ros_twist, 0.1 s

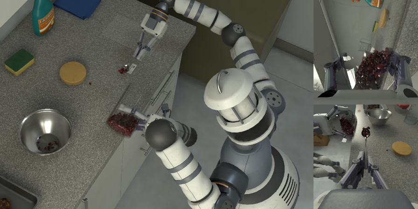R 513 -195 127, 4 83 -56, 100 -5 0, 7. L 442 40 101, 99 12 -2, 0 -21 -98, 97. Camera -9 906 1588, 21 -53 -82, -88 -47 8

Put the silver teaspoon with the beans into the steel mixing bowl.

right_twist: {linear: {x: 0.050, y: 0.102, z: -0.008}, angular: {x: -0.11, y: -0.02, z: -0.17}}
right_gripper: {position: 0.000}
left_twist: {linear: {x: -0.069, y: 0.004, z: -0.012}, angular: {x: 0.00, y: 0.00, z: 0.00}}
left_gripper: {position: 0.086}
